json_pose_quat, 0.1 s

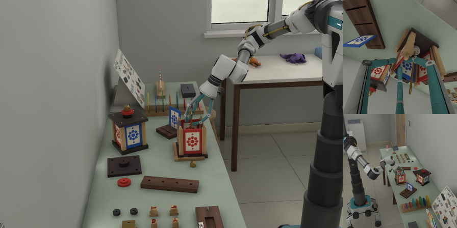R 561 -212 133, 49 -1 -87, 1 100 -1, 23, tips 0 -18 199, 16 9 199, -15 9 199. Base. Camera 708 1389 872, -4 -92 -40, -100 5 -3
{"arm": {"position": [0.561, -0.212, 0.133], "rotation": [0.255, 0.002, 0.967, -0.006], "gripper": 0.023, "thumb": [0.000, -0.018, 0.199], "index": [0.016, 0.009, 0.199], "middle": [-0.015, 0.009, 0.199]}, "base": [0.000, 0.000, 0.000]}

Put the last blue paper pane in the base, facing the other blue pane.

{"arm": {"position": [0.554, -0.213, 0.145], "rotation": [0.254, 0.004, 0.967, -0.007], "gripper": 0.024}}
